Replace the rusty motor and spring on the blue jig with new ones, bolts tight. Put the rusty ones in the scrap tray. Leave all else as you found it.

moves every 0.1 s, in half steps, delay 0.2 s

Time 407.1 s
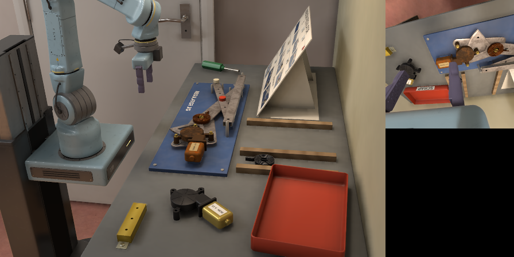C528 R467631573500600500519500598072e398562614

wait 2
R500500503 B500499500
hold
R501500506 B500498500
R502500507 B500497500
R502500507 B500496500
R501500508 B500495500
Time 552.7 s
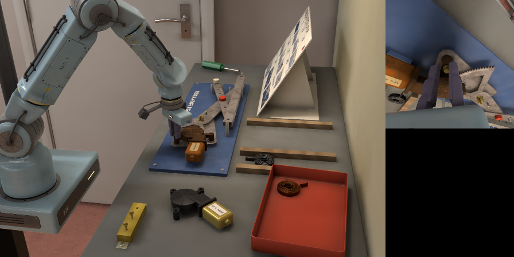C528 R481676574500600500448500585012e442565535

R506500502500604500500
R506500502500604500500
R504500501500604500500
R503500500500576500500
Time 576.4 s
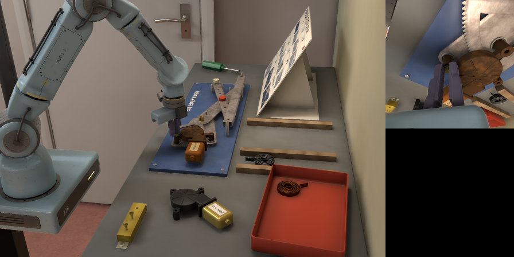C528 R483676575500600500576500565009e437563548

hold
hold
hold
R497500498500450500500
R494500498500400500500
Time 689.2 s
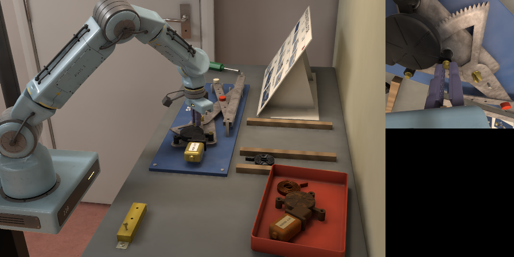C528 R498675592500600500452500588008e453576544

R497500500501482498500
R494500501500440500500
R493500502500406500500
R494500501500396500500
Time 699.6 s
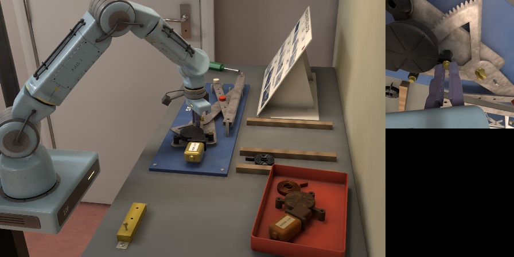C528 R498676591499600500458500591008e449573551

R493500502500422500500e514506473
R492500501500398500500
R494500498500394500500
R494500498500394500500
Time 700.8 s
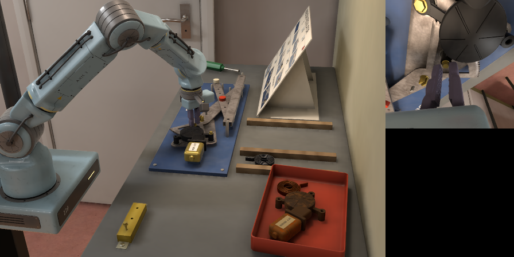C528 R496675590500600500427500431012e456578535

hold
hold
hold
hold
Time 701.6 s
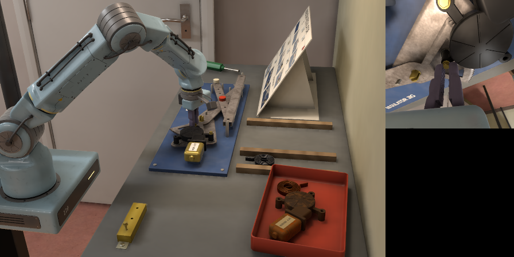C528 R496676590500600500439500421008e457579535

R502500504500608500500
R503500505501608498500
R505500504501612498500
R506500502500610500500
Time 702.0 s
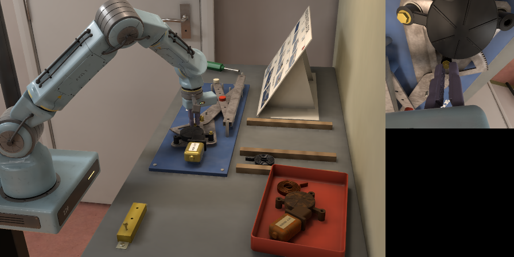C528 R497676591500600500401500485008e454576541

R504500501500612500500
R506500499501608498500
R506500499501596498500
R504500498500572500500
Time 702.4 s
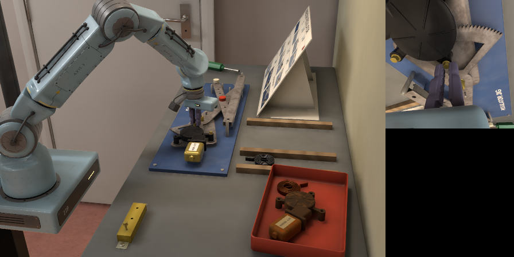C528 R498676592500600500417500555008e451575546

R501500498500538500500
hold
R500500500500502500500
hold
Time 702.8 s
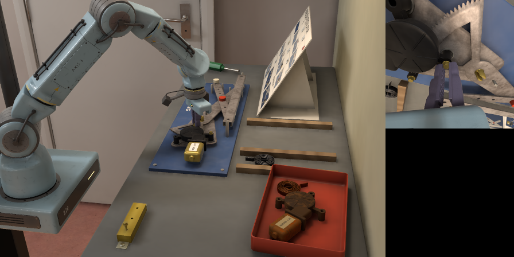C528 R498676591500600500457500590008e449574550

hold
R500500500500498500510
R500500500500498500504
R498500499500486500500
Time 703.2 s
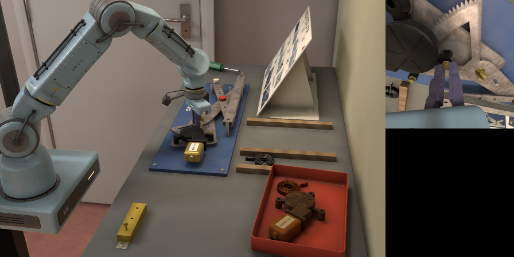C528 R498676591499600500458500591008e449574550

R496500499500448500500
R493500502500412500500
R493500502500396500500
R494500498500394500500
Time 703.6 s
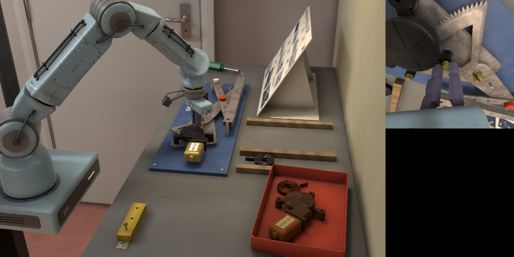C528 R498676592499600500435500576012e451574548

R494500495500394500500
R494500495500396500500
R497500495500396500500e516512464
R499500494500394500500
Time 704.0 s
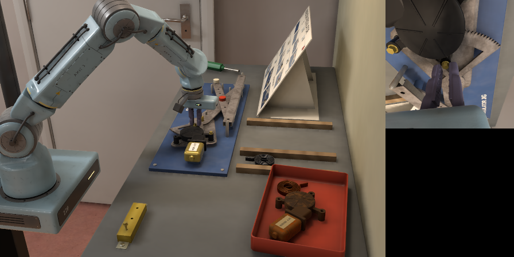C528 R497676591500600500401500516012e453575543

R501500493500396500500
R501500496500404500500
R501500498500436500500
R503500500500468500488
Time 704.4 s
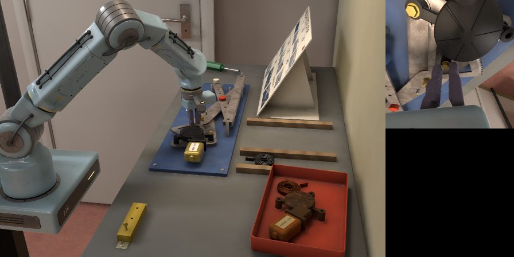C528 R496675590500600500420500440012e456578536

R500500500
R500500500500498500500
hold
hold
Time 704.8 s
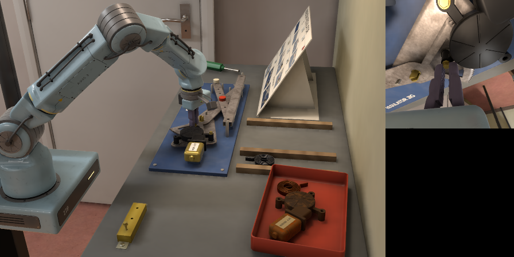C528 R496675590500600500443500418008e457579534

hold
R500500500500514500500
R500502503500554500500
R501502506500590500500
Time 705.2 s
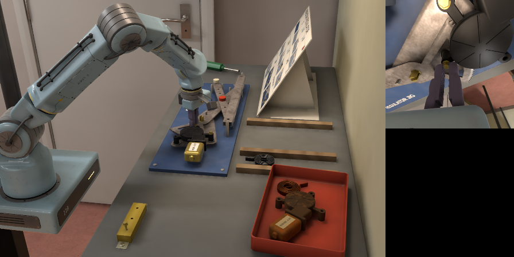C528 R496675590500600500443500418008e457579534

R501502506500604500500
R502502504500608500500
R505502504500608500500
R505502504500610500500e489492524
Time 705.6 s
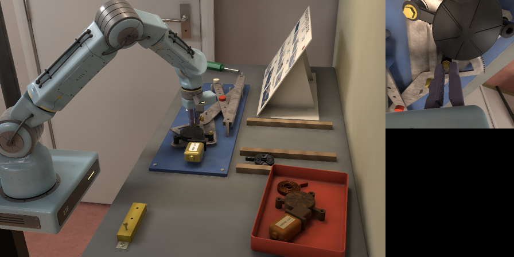C528 R496676591500600500407500463008e455577539

R506502502501614498500
R504502501501612498500
R506502499500604500500
R504502498500590500500
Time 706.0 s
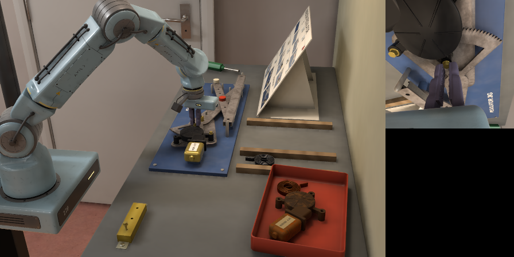C528 R497676591499600500410500544008e452575545

R503502500500560500500
R501500498500526500510
R500500500500506500504
hold
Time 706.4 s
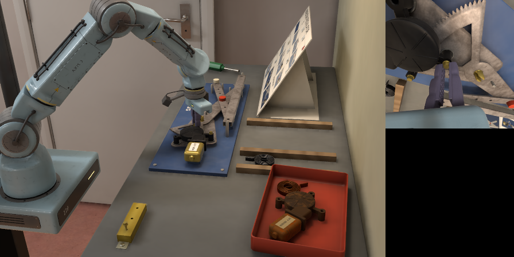C528 R498676591499600500457500590008e449574550

R497500500500470500500
R493500502500428500500
R493500499500402500500
R493500499500394500500
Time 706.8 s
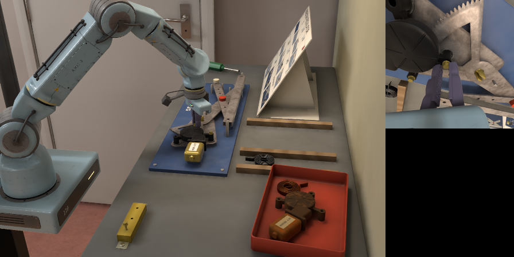C528 R498676592499600500444500583012e450574548

R494500498500396500500
R495500496500394500500
R497500495500394500500
R498500493500394500500e518514464
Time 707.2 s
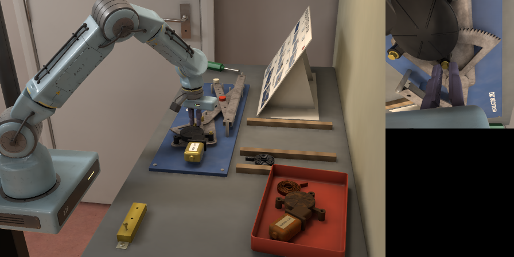C528 R497676591499600500404499529012e452575544

R499500494500394500500
R502500494500394500500
R500502497500416500500
R501502498500452500488
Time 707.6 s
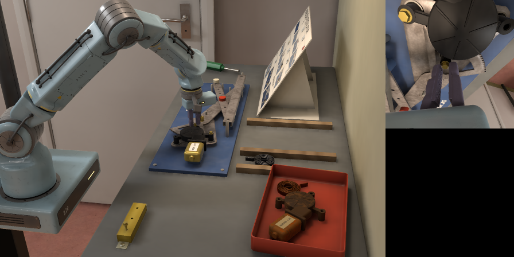C528 R496675590500600500419500442012e457579535

R500500500500478500500
R500500500500492500500
R500500500
hold
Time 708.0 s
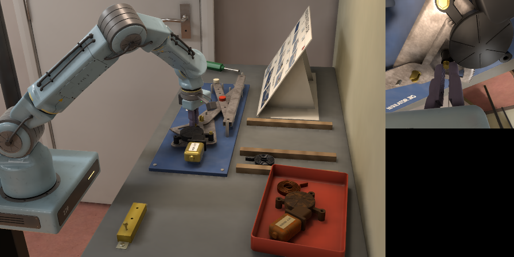C528 R496676590500600500443500418008e457579534

R499500502502530501500
R500500503502572501500
R501500506502600501500
R502500504500606500500
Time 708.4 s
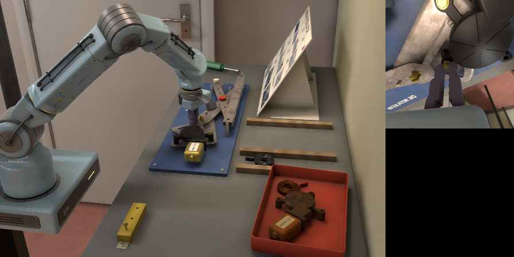C528 R496676590500600500436500423008e457579534

R503500505500608500500
R505500504500610500500
R505500504500610500500
R506500502500612500500
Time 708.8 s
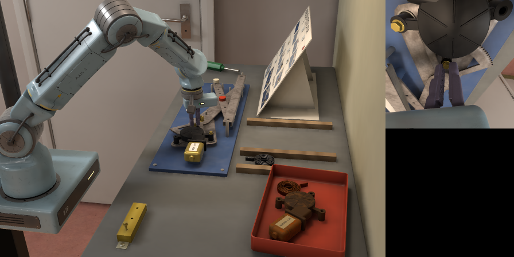C528 R497676591500600500400500491008e454576541

R504500501500610500500e488494521
R506500499501596498500
R504500498501578498500
R503500500500548500500
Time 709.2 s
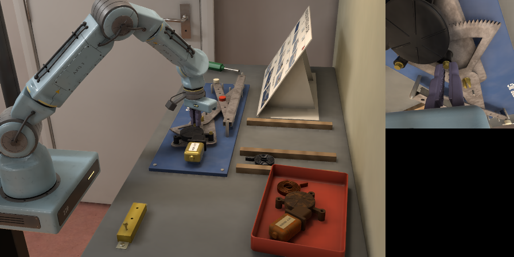C528 R498676592499600500427500569008e451575547

R500500500500516500510
R500500500500502500504
R500500500500492500500
R497500500500454500500
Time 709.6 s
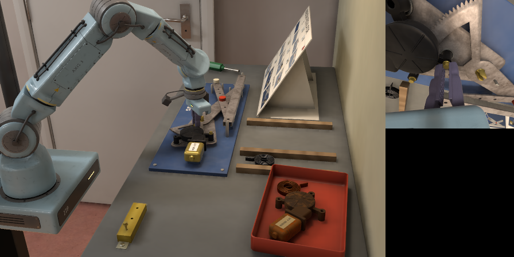C528 R498676591499600500458500591009e450574550

R493500502500414500500
R493500499500398500500
R494500498500396500500
R494500498500394500500
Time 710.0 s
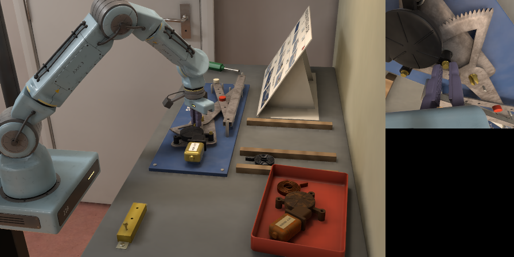C528 R497676592499600500424500565012e452575546

R494500495500394500500
R495500493500394500500
R498500493500394500500
R499500494500396500500
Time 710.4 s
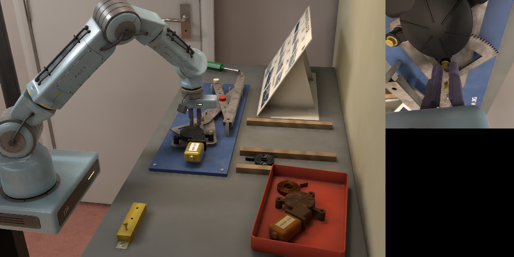C528 R496676591499600500400499501012e454576541

R501500496500400500500
R502500497500430500500
R503500500500462500488
R502500501502484501500
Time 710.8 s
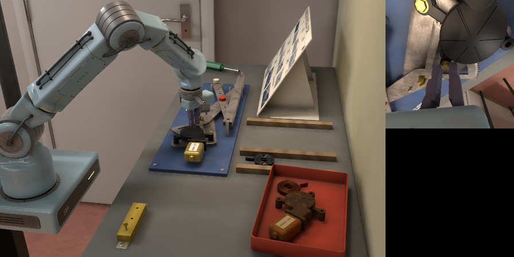C528 R496676590500600500434500425012e457579534

hold
hold
hold
hold
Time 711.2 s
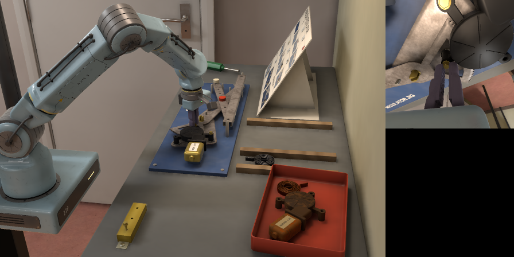C528 R496676590499600500443500418008e457579534

hold
hold
R500500503500546500500e497496508
R499502504500590500500
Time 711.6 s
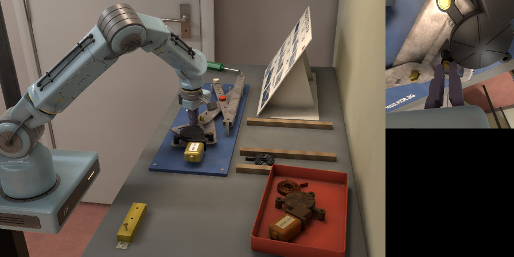C528 R496676590499600500442500418008e457579534

R501502506500606500500
R502502504500606500500
R503502505500610500500
R505502504500612500500
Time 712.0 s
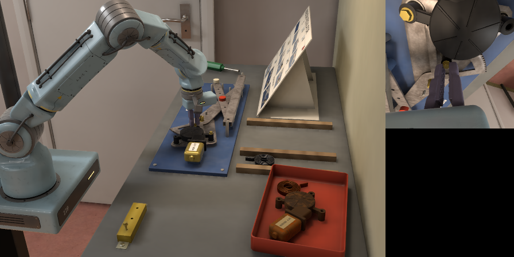C528 R497676591500600500405500469008e456578537

R506502502500612500500
R504502501500612500500
R506502499500604500500
R506502499500592500500e492496519
